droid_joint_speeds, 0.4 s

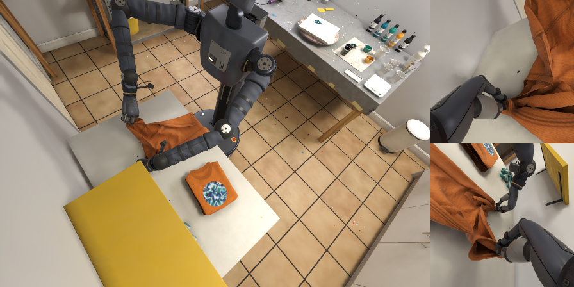R joints 103 42 -128 102 58 -20 15, 592 -148 135, 35 -12 -93, 45 89 5, 0, tips 15 42 125, 22 48 125, 6 52 127, -13 47 122, -28 49 110. L joints 65 11 -72 36 91 -48 -45, 698 66 26, 0 0 -100, -55 84 0, 0, tips 14 -46 123, 23 -52 126, 9 -54 128, -12 -47 122, -28 -49 109. Torso joints 705. Base. Camera 803 461 1040, -42 -21 -89, -65 74 13

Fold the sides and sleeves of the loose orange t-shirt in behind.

[-0.13, 0.25, 0.01, -0.07, 0.27, 0.26, -0.24, 1.00, 0.000, 0.000, 0.000, 0.000, 0.000, 0.000, 0.000, 0.000, 0.000, 0.000, 0.000, 0.000, 0.000, 0.000, 0.000, 0.00, 0.01, 0.00, 0.01, 0.00, 0.00, 0.01, 1.00, 0.000, 0.000, 0.000, 0.000, 0.000, 0.000, 0.000, 0.000, 0.000, 0.000, 0.000, 0.000, 0.000, 0.000, 0.000, -0.002, 0.000, 0.000, 0.000]
